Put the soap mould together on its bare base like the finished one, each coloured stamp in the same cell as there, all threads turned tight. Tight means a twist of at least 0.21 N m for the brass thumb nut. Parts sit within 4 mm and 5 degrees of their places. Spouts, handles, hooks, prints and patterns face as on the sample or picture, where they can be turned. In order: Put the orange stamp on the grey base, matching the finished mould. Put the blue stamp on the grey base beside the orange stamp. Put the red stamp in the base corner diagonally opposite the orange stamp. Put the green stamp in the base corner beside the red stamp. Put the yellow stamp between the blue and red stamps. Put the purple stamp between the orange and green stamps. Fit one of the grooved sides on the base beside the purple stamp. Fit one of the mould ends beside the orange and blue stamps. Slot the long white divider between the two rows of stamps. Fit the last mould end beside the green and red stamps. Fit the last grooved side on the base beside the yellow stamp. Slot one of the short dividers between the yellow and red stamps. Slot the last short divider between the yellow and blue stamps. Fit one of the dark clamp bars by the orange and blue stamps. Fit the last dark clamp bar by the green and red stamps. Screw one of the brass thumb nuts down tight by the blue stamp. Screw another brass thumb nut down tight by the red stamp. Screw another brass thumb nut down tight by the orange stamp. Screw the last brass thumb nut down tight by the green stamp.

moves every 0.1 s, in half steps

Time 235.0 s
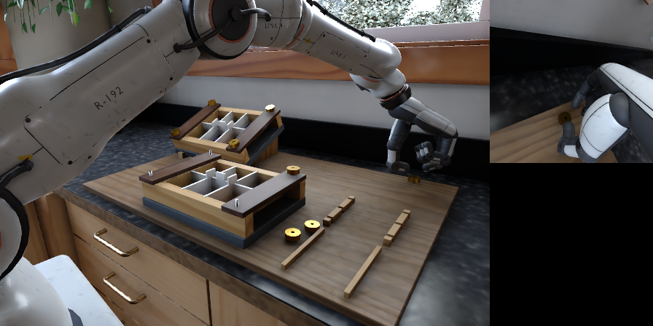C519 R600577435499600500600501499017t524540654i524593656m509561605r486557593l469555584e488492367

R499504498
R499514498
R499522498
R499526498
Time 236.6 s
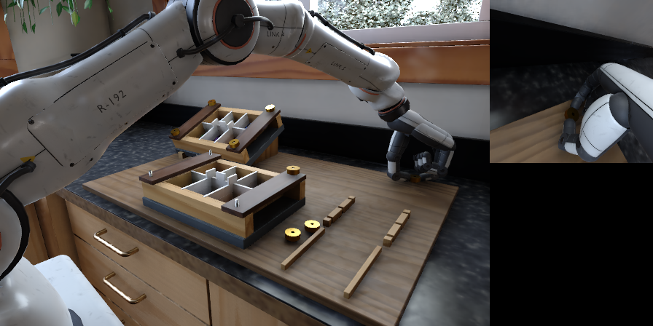C519 R600584435499600500600501499008t525545653i525588655m509561601r486557590l470556581e489494367

R497486499m500500496r500500496
R494474499m500500496r500501496l501501497
R481466500500498500500m500500496r500501496l500501497
R461466501500494500500t501516493m500500496r500501496l500501497
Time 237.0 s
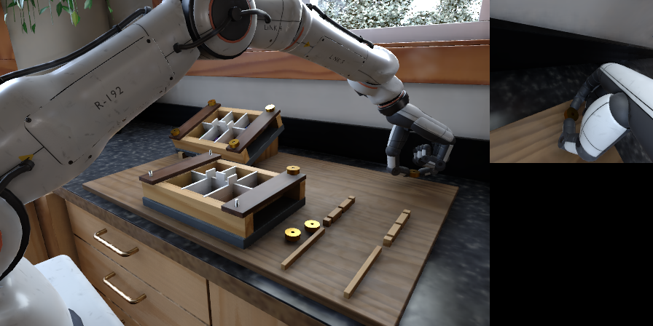C519 R599579436499600500600501499008t525546654i525588656m509562596r486558585l470558577e487491367

R434470503500490500500m500500496r499501496l500501497
R407476506500488500500m500501496r499501496l500501497
R390480509500486500500
R384480511500484500500m500502498r500502498l500501498
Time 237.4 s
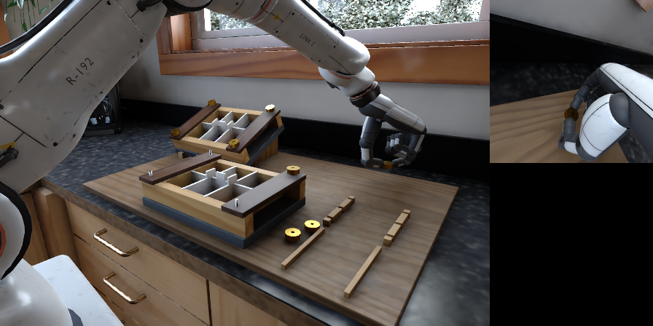C519 R581574437500600500600500508008t525546654i525588656m509562590r486559580l469559573e476476362

R381480510499482503500
R380480508499482503500
R380480508499482503500
R381480510499484503500
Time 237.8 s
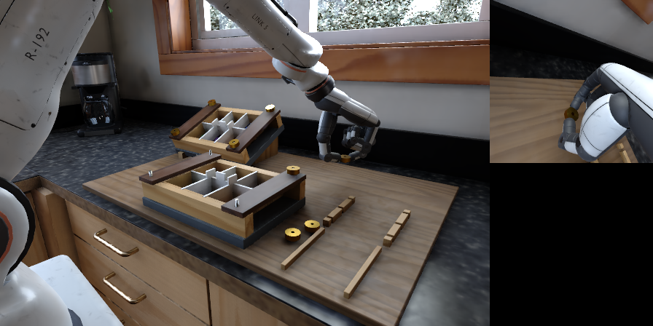C519 R555570440501600500598499521009t525546654i525588656m509564590r486560580l469560572e461464356

R381482510498484504500
R379482509498482504500
R383480509499482503500
R381478510499482503500
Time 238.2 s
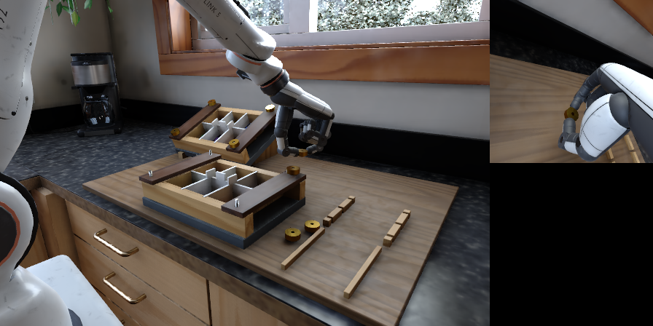C519 R530566443501600500594499533009t525546654i525588656m509564590r486561580l469560572e448457349

R381480510499484503500
R381480510500484504500
R381480510499482503500
R381480510499482503500
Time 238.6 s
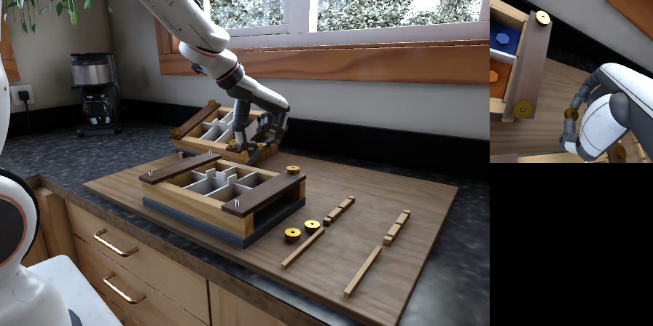C519 R505562445501600500590499544009t525546654i525588656m509564590r486561580l469560572e438452341

R383480509498482504500
R392482508499484506500
R411486508500486504500
R432492504499490503500
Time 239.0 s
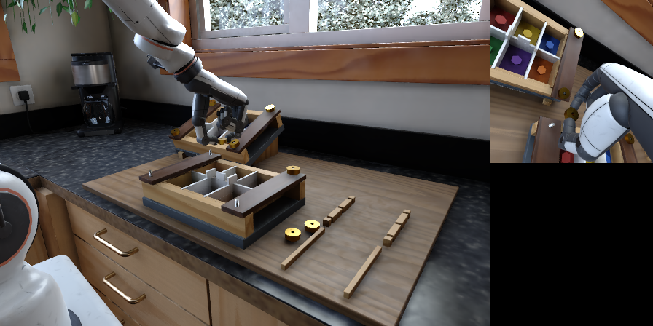C519 R482559447501600500584499555009t525546654i525588656m509564590r486561580l469560572e433451334

R460502504499494503500
R480510503
R496510500
R499502498
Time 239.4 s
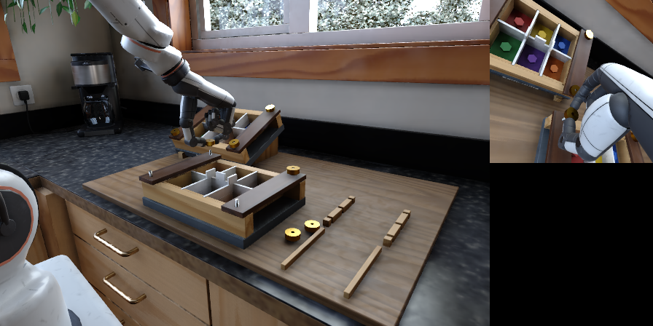C519 R476560448500600500582500557009t525546654i525588656m509564590r486561580l469560572e432451334

Ri504483491m500500499
R501498497501498502500
hold
R502498499500500500500
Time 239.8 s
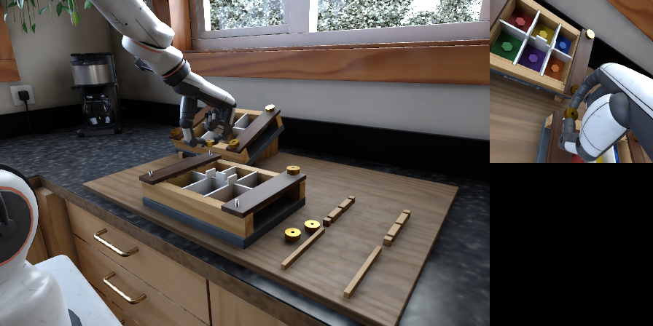C519 R476560448499600500582501557009t525546654i527588656m509564589r486561580l469560572e432450334

hold
hold
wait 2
R502498496
hold
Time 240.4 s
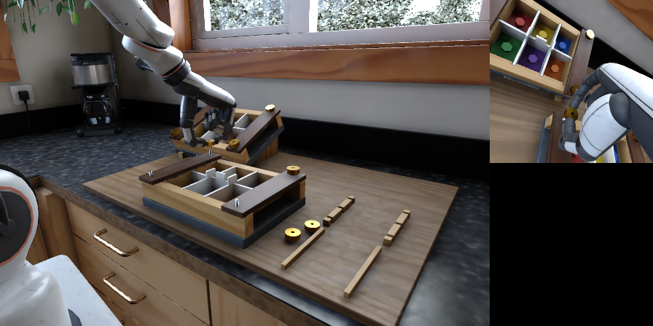C519 R476560448499600500582501557009t525546654i527588656m509564589r486561580l469560572e432451334

hold
hold
R502504496
R502510496
R502514496
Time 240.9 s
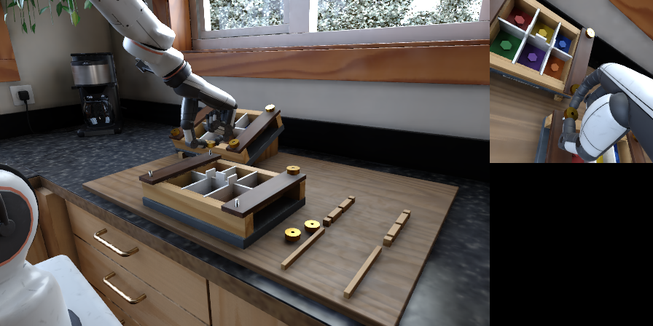C519 R476561448499600500582501557009t525546654i527588656m509564589r486561580l469560572e432451334

R501514497
R501514497
R501514497
R501508497
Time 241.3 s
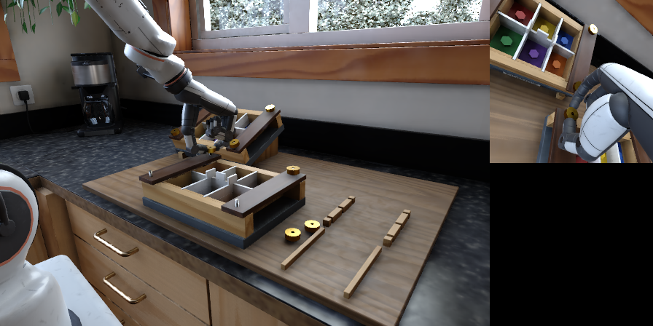C519 R477565448499600500582501557009t525546654i527587656m509564589r486561580l469560572e432451336

hold
hold
R501498497500520500500t502518492i501481490
R500498496500542500500t503520491i502480489
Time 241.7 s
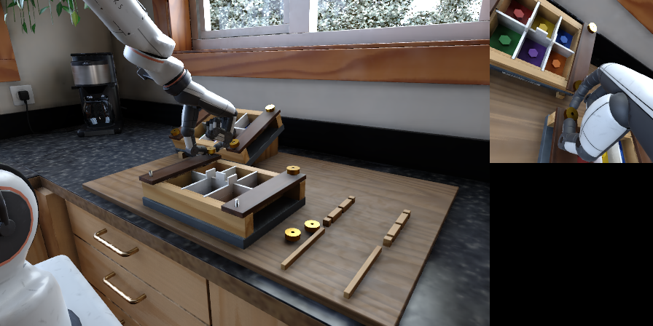C519 R476565448500600500585500552009t525546654i526587655m509564589r486561580l469560572e432451337

R498498497500566500500t502522491i503478489
R498498497500588500500
R498498497498598501500
R498498497498600501500t501522490
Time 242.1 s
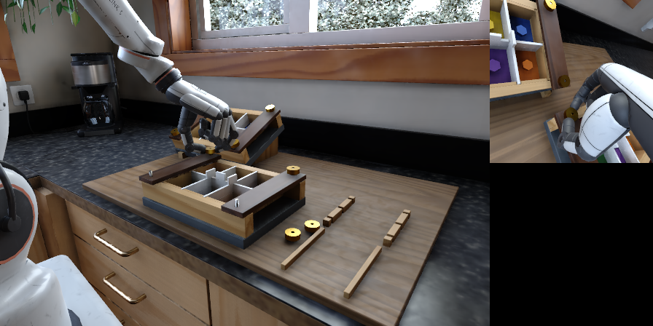C519 R476565448500600501600500495008t526545654i525586656m509564589r486561580l469560572e432455351

R497500499498604501500
R497500499498602501500
R497500499497602502500
R497500499497600502500
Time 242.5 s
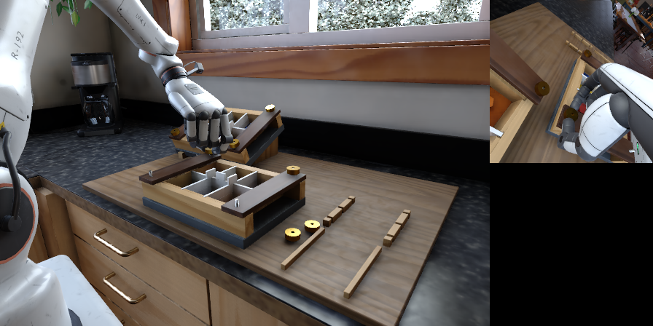C519 R475565448501600500568500427008t526545654i525586656m509564589r486561580l469560572e436466371

R498500501499602503500
R498500501501602502500
R500500500499600503500
R501500502500598504500t500518492i503483491
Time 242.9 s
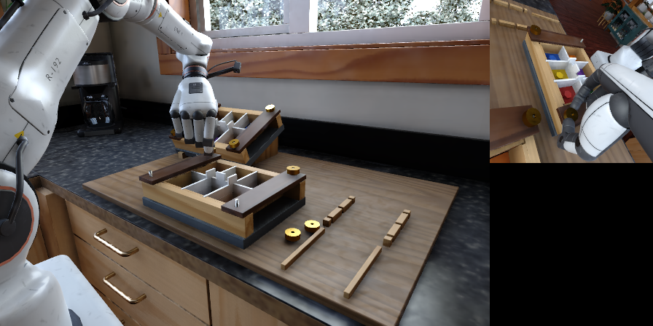C519 R475565449501600499498499400008t526545654i525586656m509564589r486561580l469560572e445480384

R501500502502576503500t500507497i501493497
R502498499502550503500t500499500i500499500
R499498498502524503500t500499500i500501500
R501500497501508502500t500498500i500501500
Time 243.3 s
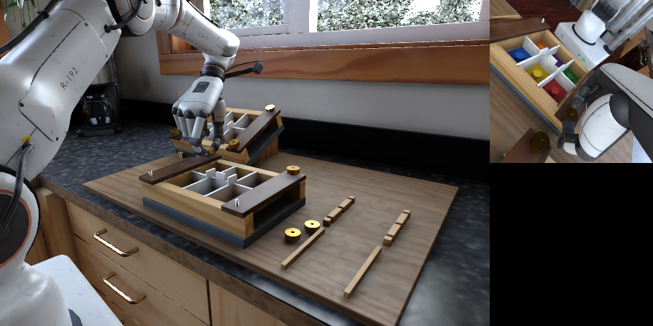C519 R475565449500600499458499409011t526543654i525588656m509564589r486561580l469560572e451483385

Rt500498500i500502500
Rt500498500
R501498497i499502500
R501496497502486499500
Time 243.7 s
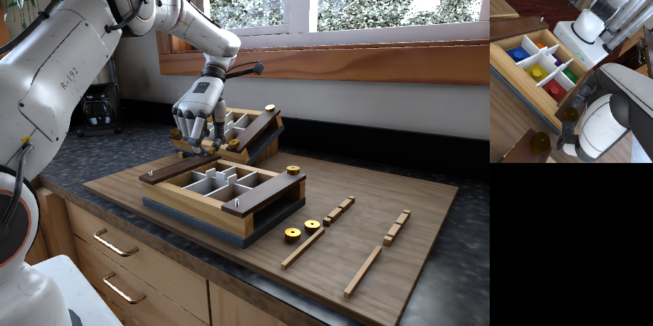C519 R475565449500600499457499410014t526541654i525590656m509564589r486561580l469560572e452483385

R502494496502466499500t500501500
R500494496500436500500t499500500i500501500m500498507r500500504l501498505
R501496494500410500500m500499508r500498505l500498504
R499496494500398500500m500499508r500497510l501497508
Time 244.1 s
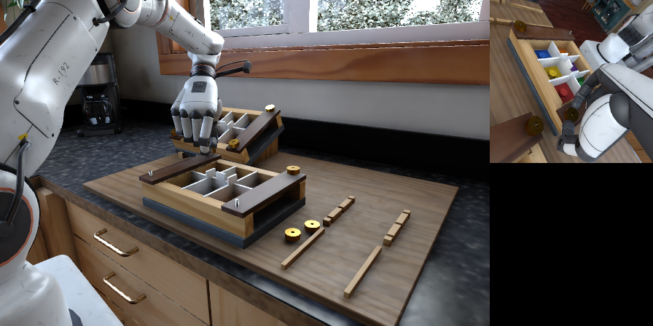C519 R475565449499600500500500400014t526541654i524591656m509562594r486560583l469558576e445479384

R500496493499394498500t499500500m500500509r500499506l500499505
R501496494501396497500m500500508r500500505l500501504
R502496496501396497500m500500507r500500503l500500502
R502496496501396497500r500500503l500500502
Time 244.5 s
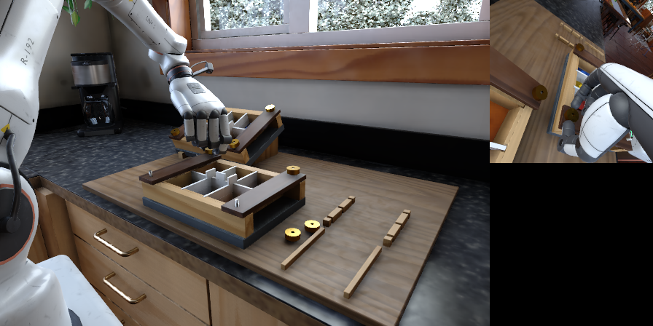C519 R476565448499600499571500430014t525541654i525592656m509562604r486558590l469558581e436466371

R501496494501396497500r500500503
R501496494502398499500r500499502l501499502
R501496497502398499500
R501496497502400499500r500499501
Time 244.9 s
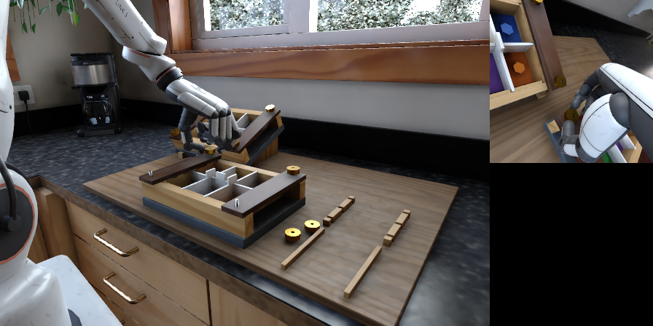C519 R476565448499600498600501499014t525541654i525592657m509562605r486557593l470556584e433455351

R501496497503402501500l501499501
R502496496504426500500t500505500i501495500
R502496496504458500500
Ri501495500
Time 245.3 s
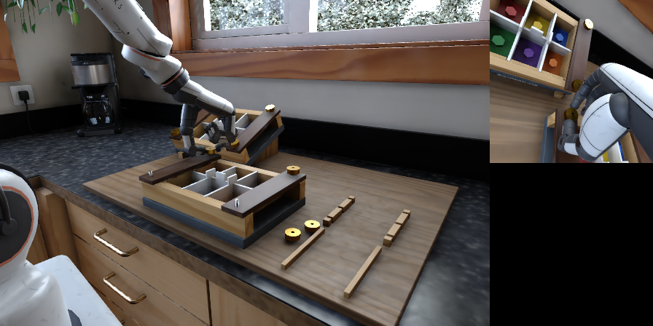C519 R476565448500600499586501551010t525544655i525589657m509562605r486557594l470555584e432451338

R501498497503506501500t500499499i500499499
R499498498503536501500t500508496i501491495m500500497r500501497l500501498
R499498498500570500500t502516492i503483491m500499495r500500496l500500496
R499498498500592500500t503522490i504478488r500500496l501500496
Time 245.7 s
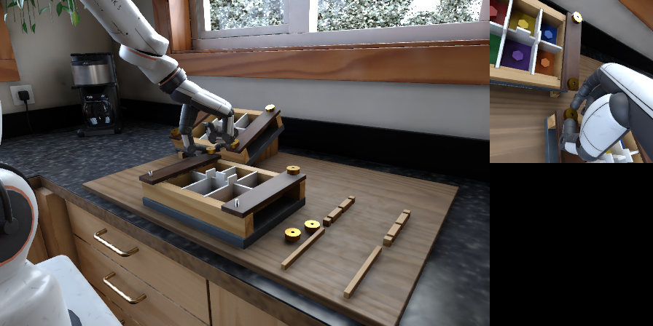C519 R476565448499600500596501528008t524545653i525587656m509562603r486557592l470556582e432452343

R497498499499598498500m500500495r500500496l501501496
R497498499497600499500t503522491i504478489m500500495r500500496l501501496
R498498501498604501500r499500496
R498498501498604501500m500500496r499501496l500501497
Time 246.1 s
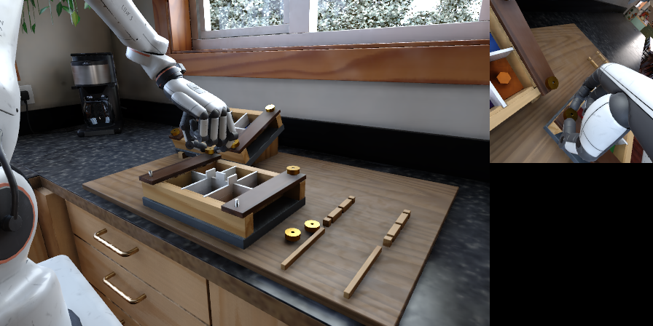C519 R476565448500600500589500455007t524546654i525587657m509561597r486557587l470557578e433461362

R498500501498608501500i504478487m500500496r500501496l500501497
R501500502498606501500
R500500500501606502500t503522489m500501496r500501496l500501497
R501500502501604502500
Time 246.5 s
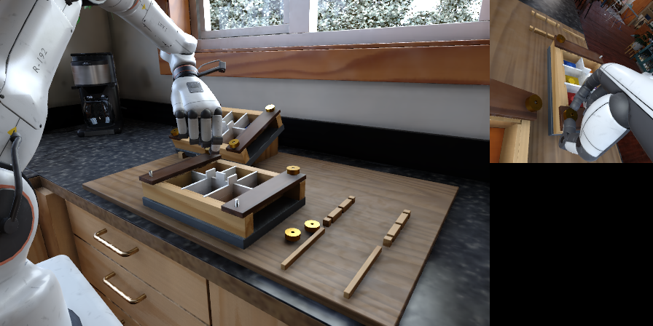C519 R475564448501600500530499405007t524546654i525587657m509562592r486558582l470558574e441474380

R501500502501604502500
R503500501501596502500t502513494i503486493
R503500501502568503500t500502499i500497499m500500501r500500501l500500501
R502500499502540503500t500499500i500501500m500499501
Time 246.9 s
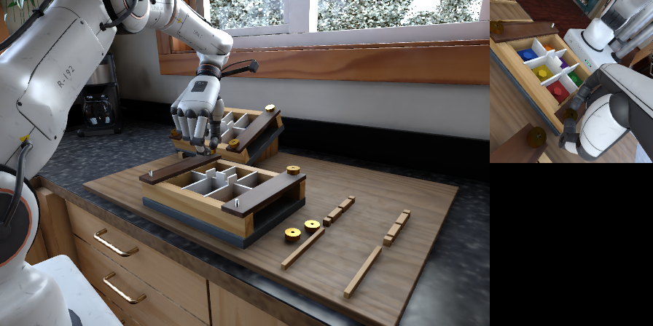C519 R475565449501600499465499406008t524546654i525587657m509563591r486558581l469559573e450483385

R501498497501518502500t500498500
R501498497t500498500i500502500
Rt500498500i499502500
Rt500497500i499503500
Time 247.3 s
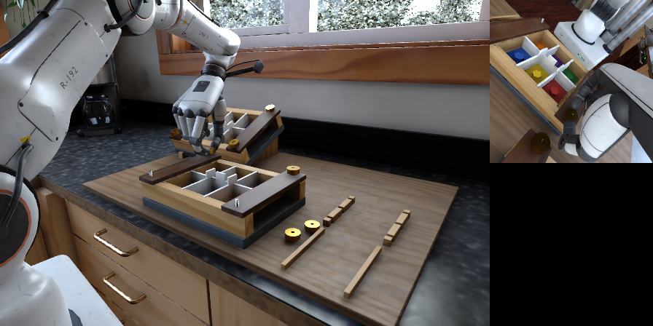C519 R475565449500600499457499410011t524543654i525590657m509562591r486558582l469559574e452483385

R501498497501496502500
R501498497500482500500t501499500i500502499m500500504r500499503l501498503
R500498496500460500500m500500509r500497504l501498504
R497498495500428500500r500499508l500499503
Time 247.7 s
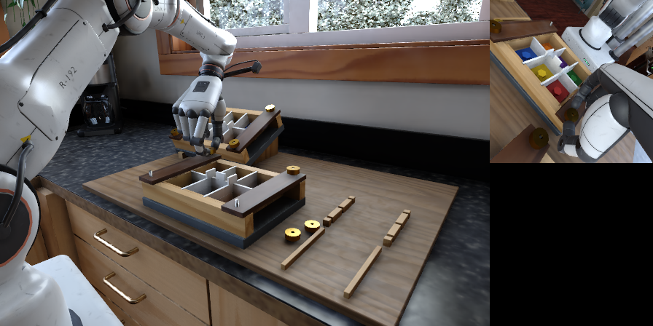C519 R475565449499600499471499404015t525541654i524592657m509561595r486557584l469557576e450482385

R499498494500404500500m499500509l501497504
R499496494501398497500r500500504l501497504
R501496494501396497500m500500504r500500503l501498504
R501496494499394498500i500499500m500501502r500500503
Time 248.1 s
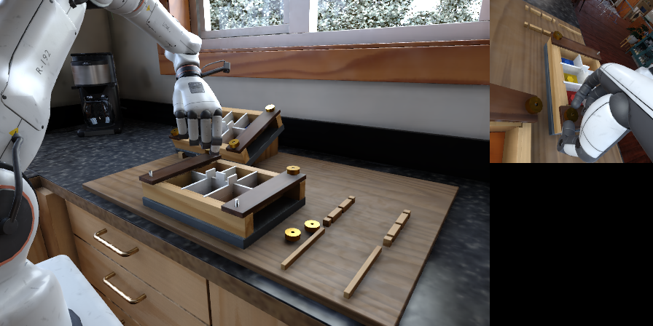C519 R475565448499600500543500410015t525541654i524593656m509561604r486556591l470554581e439472378

R502496496499392498500l500501502
R502496496501394497500r499501502l500501502
R501496494503396498500
R501496494502396499500l500501502
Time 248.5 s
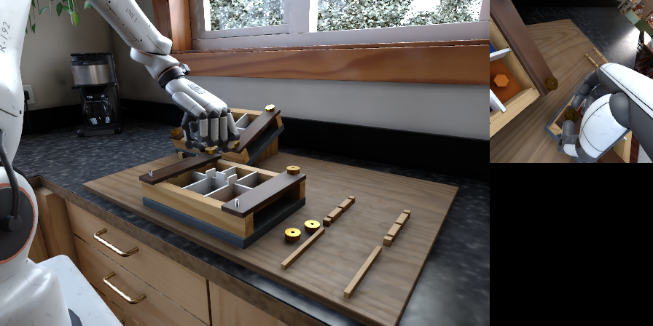C519 R476565448499600499595501468015t525541654i524592657m509562605r486557594l470555583e433459360

R501496497502400499500
R501498497502400499500
R502498496504406500500t499502500i500498500
R502496496504436500500t499504500i500495500
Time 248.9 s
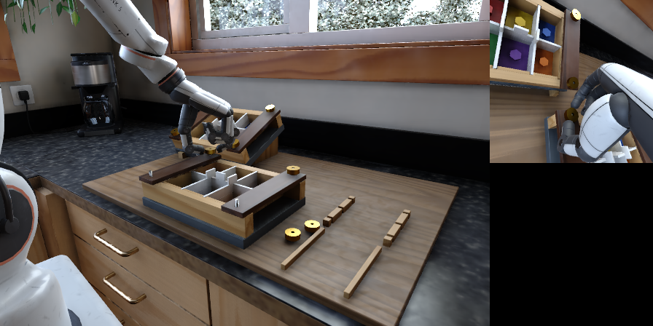C519 R476565448500600498592501540014t525541654i524592657m509562605r486557594l469556585e432452341

R501494497504470500500
R500496500503496501500t500503501i500495500
R501498497503512501500t501501499i501497498
R501498497500544500500t501509496i502489494m500500497r500500497l501500497
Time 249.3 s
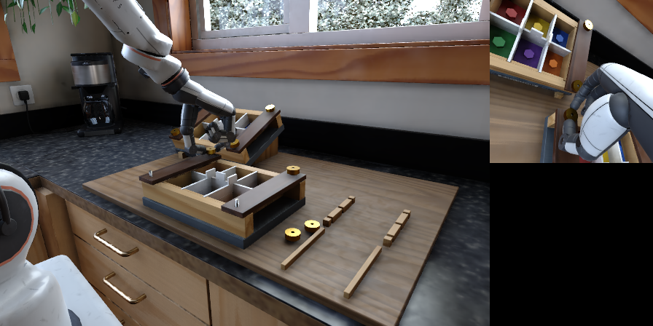C519 R476565448500600500587501548010t524544655i525589657m509562605r486557594l469556585e432451338

R498500497500578500500t503518491i504481490m500500495r500500496l501501496
R497500499500594500500t503521490i504479489r500500496
R497498499500600500500t503522490i504479489m500500495r500500496l501501496
R498498501498604501500i503479489m500500496r500500496
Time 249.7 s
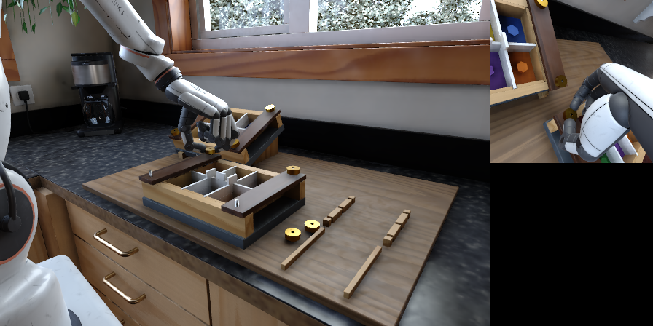C519 R476565448500600501599500487007t524546654i526587656m509562600r486557589l470557580e432456353

R498500501498606501500m500500496r500501496l501501497
R498500501498606501500m500500496r500501496l500501497
R498500501498606501500m500500496r500501496l500501497
R501500502498606501500t504522489m500500496r500501496l500501497
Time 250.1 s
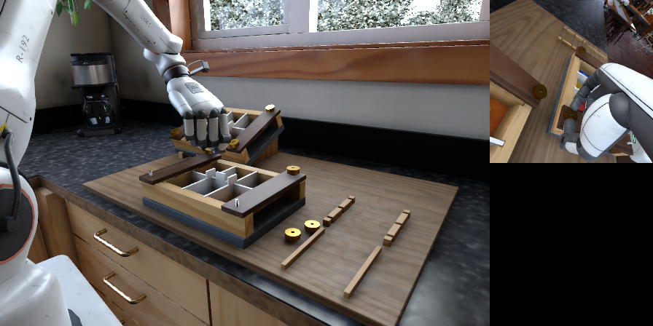C519 R475564448501600500560500420007t523546654i525587656m509562594r486558584l470558576e437468374

R501500502499604503500m500500496r500501496l500501497
R501500502501604502500
R503500501501606502500t503521490i504479489m500501498r500501498l500501498
R503500501499590503500t502510496i502490496m500501500r500501500l501500500
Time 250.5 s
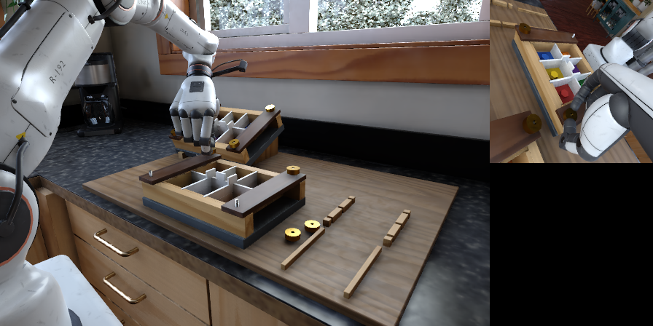C519 R475564449501600499486499401007t524546654i525587656m509562590r486559581l469559573e447481385

R503500501500560504500t499500500i500499500m500500502r500500501l500500501
R502500499502532503500t500499500i500501500m500499502
R501500497503512501500t500498500i500502500
Rt501498500i500502500
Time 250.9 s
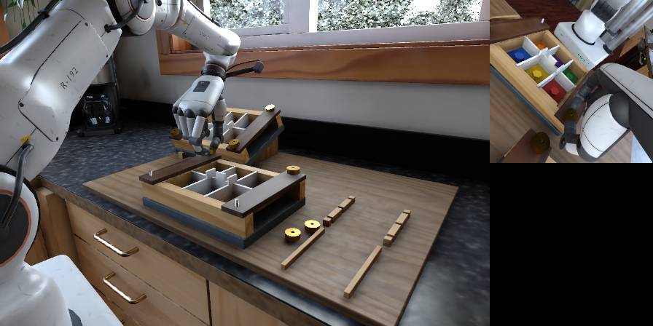C519 R475565449500600499457499409010t523544654i525589657m509562592r486559582l469559574e452483385

R501498497t501497500i500503500
Rt500497500
R501498497500496500500t500498500m500500501r500499502l501499501
R500498496500482500500m500500507r500499503l500499502
